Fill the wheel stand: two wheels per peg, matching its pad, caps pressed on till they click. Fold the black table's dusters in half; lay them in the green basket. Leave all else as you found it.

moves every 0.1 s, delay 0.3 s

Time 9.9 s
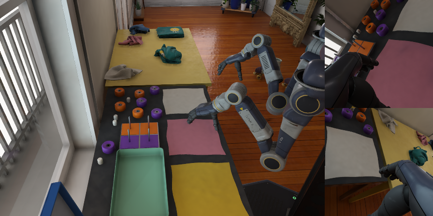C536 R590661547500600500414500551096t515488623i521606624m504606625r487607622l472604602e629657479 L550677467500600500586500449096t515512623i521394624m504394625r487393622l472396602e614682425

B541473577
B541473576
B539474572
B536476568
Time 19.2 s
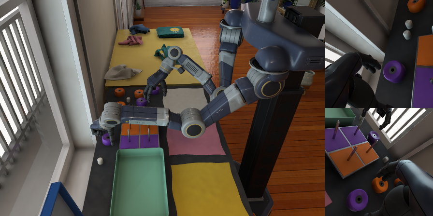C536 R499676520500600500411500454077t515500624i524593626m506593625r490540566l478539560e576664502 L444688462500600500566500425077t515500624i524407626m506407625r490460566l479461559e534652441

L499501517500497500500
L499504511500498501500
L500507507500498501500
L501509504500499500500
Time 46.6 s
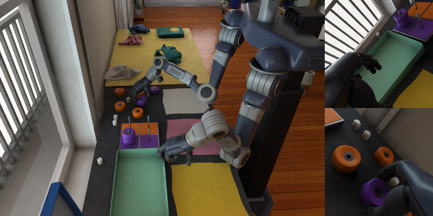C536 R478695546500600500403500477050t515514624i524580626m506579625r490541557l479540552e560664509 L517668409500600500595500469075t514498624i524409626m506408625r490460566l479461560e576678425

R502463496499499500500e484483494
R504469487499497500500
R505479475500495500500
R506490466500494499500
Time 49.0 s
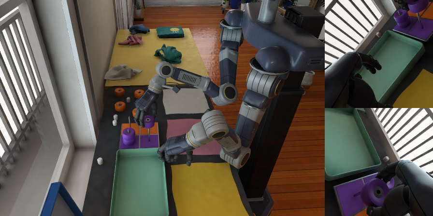C536 R490674469500600500426500433050t515514624i524580626m506579625r490543556l478542551e577654491 L517668408500600500595500469075t514498624i524409626m506408625r490460566l479461560e576678425

hold
hold
hold
R501499502
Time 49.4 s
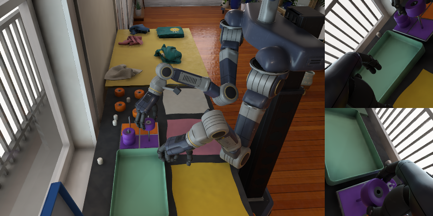C536 R490674467500600500427500432050t515514624i524580626m506579625r490543556l478542551e577654491 L517668408500600500595500469075t514498624i524409626m506408625r490460566l479461560e576678425

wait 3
R501502501
R501505501
R501507501
R501506501
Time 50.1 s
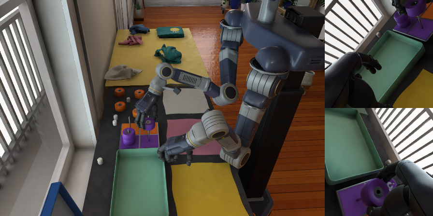C536 R490674467500600500427500432050t515514624i524580626m506579625r490543556l478542551e577654491 L517668408500600500595500469075t514498624i524409626m506408625r490460566l479461560e576678425

R501506501
R501507501
R501509501
R501510501
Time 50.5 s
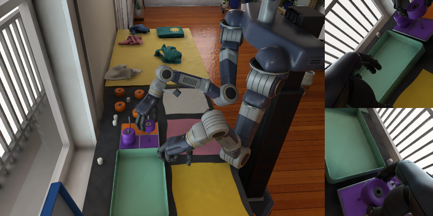C536 R490678467500600500427500432050t515514624i524580626m506579625r490543556l478542551e578656492 L517668408500600500595500469075t514498624i524409626m506408625r490460566l479461560e576678425

R501513501
R501515501
R501516501e504504503
R501516501
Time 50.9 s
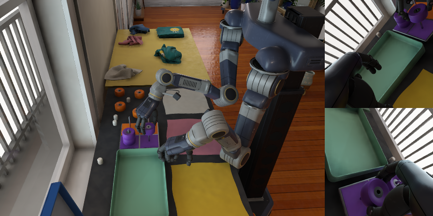C536 R490683467500600500427500432050t515514624i524580626m506579625r490543556l478542551e579658494 L517668408500600500595500469075t514498624i524409626m506408625r490460566l479461560e576678425

R501517501
R501516501
R501514501
R501511501
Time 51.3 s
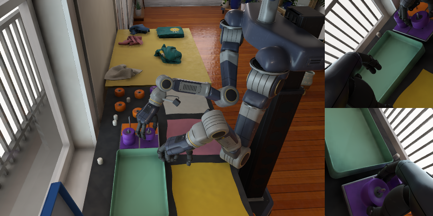C536 R490690467500600500427500432050t515514624i524580626m506579625r490543556l478542551e580661496 L517668408500600500595500469075t514498624i524409626m506408625r490460566l479461560e576678425

R501506501
hold
hold
Rt502513498i499492499m500495499
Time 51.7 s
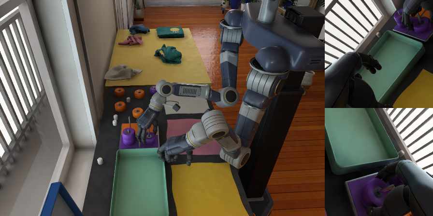C536 R490696467500600500427500432050t515514624i524580626m506579625r490543556l478542551e581663498 L517668408500600500595500469075t514498624i524409626m506408625r490460566l479461560e576678425

Rt501504500i500497500m500498500
Rt500499500i500501500m500501500
Rt500498500i500502500m500502500
Rt500497500i500503500m500503500
Rt500496500i500504500m500504500
Rt500490500i500510500m500510500r500498504l501498502
Ri500508500r500499504l500499503
Rt500494500r500498507l501498506
Rl500499503
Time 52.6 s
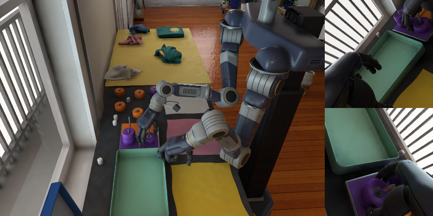C536 R490696467500600500427500432060t515509624i524584626m506584625r490543556l478542551e581663498 L517668408500600500595500469075t514498624i524409626m506408625r490460566l479461560e576678425

Rr500500504
Rr500500502l500500502
Rr500500502
hold
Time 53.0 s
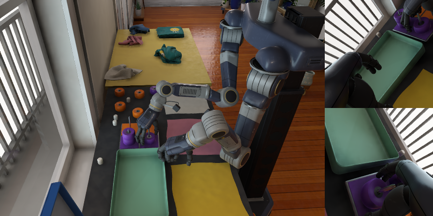C536 R490696467500600500427500432074t514502624i524591626m506591625r490540563l478540556e581663498 L517668408500600500595500469075t514498624i524409626m506408625r490460566l479461560e576678425

Rr500500502l500500502
R501498501
R501493501
R501486501
R501477501
R501470500e494487488
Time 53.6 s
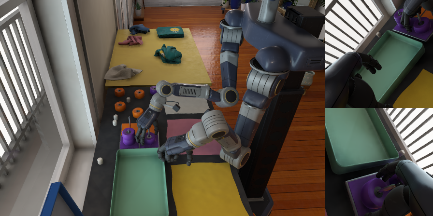C536 R490695467500600500427500432075t514502624i524591626m506591625r490541566l478539559e581662498 L517668408500600500595500469075t514498624i524409626m506408625r490460566l479461560e576678425

R500467501e494485487
R501468502e493486489
R501471506501501500500
R501476512501502500500
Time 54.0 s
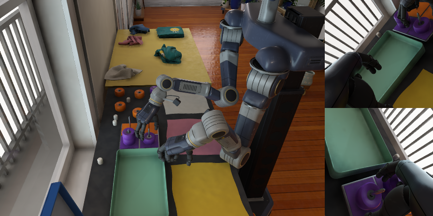C536 R490684467500600499427499432075t514502624i524591626m506591625r490541566l478539559e579658494 L517668409500600500595500469075t514498624i524409626m506408625r490460566l479461560e576678425

R501484521500504500500
R502493528500505500500
R502498535500506500500
R502500541500507500500e499505505
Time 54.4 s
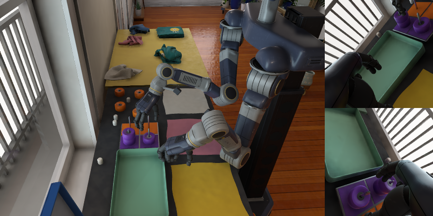C536 R490673471500600500425500434075t515502624i524591626m506591625r490541566l478539559e577655492 L517668408500600500595500469075t514498624i524409626m506408625r490460566l479461560e576678425

R502500545500508500500
R503500545500508500500
R503500545500509499500
R503500545500509499500e492503505
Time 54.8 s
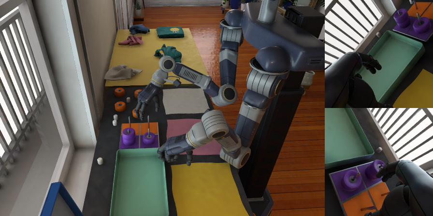C536 R491672486499600500419500441075t515502624i524591626m506591625r490541566l478539559e577658494 L517668409500600500595500469075t514498624i524409626m506408625r490460566l479461560e576678425

R502500546500508500500e491502505
R502500546500508500500e489503507
R502500546500508500500e487503508
R502500545501508500500e485502508
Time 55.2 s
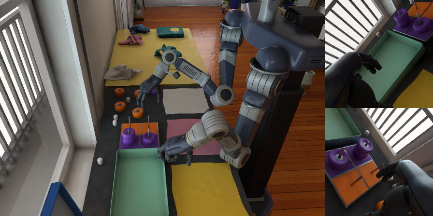C536 R493672506500600500412500453075t515502624i524591626m506591625r490541566l478539559e574660497 L517668409500600500595500469075t514498624i524409626m506408625r490460566l479461560e576678425

R503500545500509500500e483501508
R503500545500509500500e481501509
R502501546500508500500e480500510
R502500546500508500500e478498512
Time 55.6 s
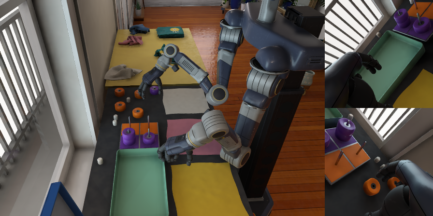C536 R493673526500600500407500464075t515502624i524591626m506591625r490541566l478539559e568661501 L517668409500600500595500469075t514498624i524409626m506408625r490460566l479461560e576678425

R502500545500508500500e478498513
R502500545501509500500e477498515
R503500545501509500500e476497516
R503501545500508500500e476496518
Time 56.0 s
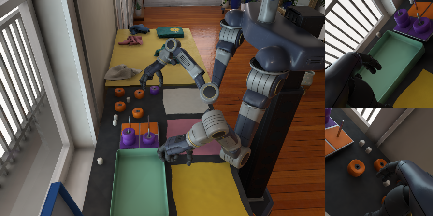C536 R495673546500600499403500476075t515502624i524591626m506591625r490541566l478539559e559661506 L517668409500600500595501469075t514498624i524409626m506408625r490460566l479461560e576678425

R502503543500508500500
R502506540500507500500
R502515531500505500500
R502525520501504500500
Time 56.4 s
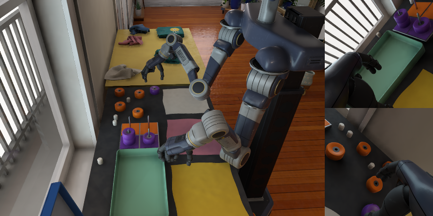C536 R496673566500600500401500489075t514502624i524591626m506591625r490541566l478539559e549659514 L517668409500600500595501469075t514498624i524409626m506408625r490460566l479461560e576678425

R502530510e513510500
R501529503
R501522500
R501515500
